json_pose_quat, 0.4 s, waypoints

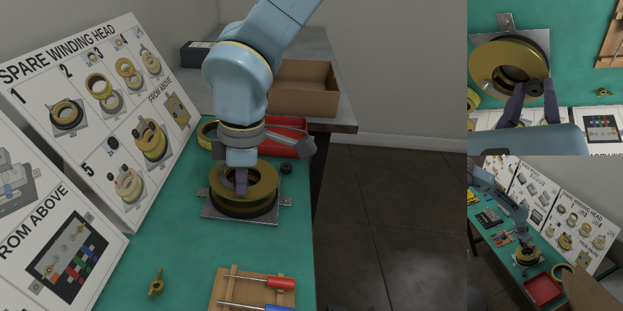R 420 -256 855, 0 1 -100, -15 99 1, 31. Camera 370 122 1171, 13 -82 -56, -99 -16 -1
{"arm": {"position": [0.420, -0.256, 0.855], "rotation": [0.001, 0.075, -0.997, -0.003], "gripper": 0.031}}

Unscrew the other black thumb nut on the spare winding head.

{"arm": {"position": [0.433, -0.260, 0.855], "rotation": [0.002, -0.371, -0.929, -0.002]}}
